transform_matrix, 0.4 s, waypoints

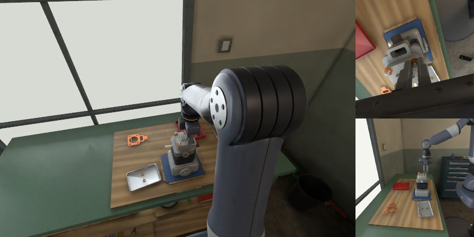R 468 -28 234, -1 -1 -100, -100 8 1, 13. Base. Camera 23 133 758, 73 -18 -65, -24 -97 0
matrix: -0.082 -0.997 -0.011 0.468 -0.997 0.082 -0.007 -0.028 0.007 0.010 -1.000 0.234; gripper: 0.013
base: 0.000 0.000 0.000

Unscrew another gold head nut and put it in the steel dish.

matrix: -0.856 -0.517 -0.013 0.468 -0.517 0.856 0.003 -0.027 0.009 0.009 -1.000 0.238; gripper: 0.027
